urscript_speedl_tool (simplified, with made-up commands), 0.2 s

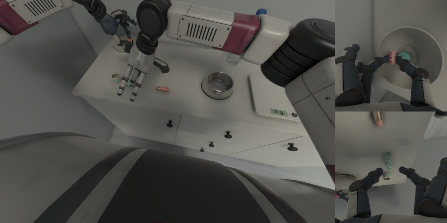R -130 340 331, -44 90 4, -20 -5 -98, 36, tips 0 -28 145, 23 102 129, 0 26 146, -23 101 130. L -197 322 574, 35 85 39, -18 47 -87, 12, tips 0 19 144, 23 -77 145, 0 -11 146, -23 -76 145. Camera 404, 0 89 46, 100 0 0

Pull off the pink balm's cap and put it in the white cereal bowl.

right: speedl(in_tool([0.000, 0.000, 0.000, 0.00, 0.00, 0.00]), a=5)
right: rq_move(181)
right: set_thumb([0.000, 0.000, 0.000])
right: set_index([0.000, 0.000, 0.000])
right: set_middle([0.000, 0.000, 0.000])
right: set_ring([0.000, 0.000, 0.000])
left: speedl(in_tool([-0.021, 0.044, 0.080, 0.00, 0.00, 0.00]), a=5)
left: rq_move(255)
left: set_thumb([0.000, 0.000, 0.000])
left: set_index([0.000, 0.000, 0.000])
left: set_middle([0.000, 0.000, 0.000])
left: set_ring([0.000, 0.000, 0.000])
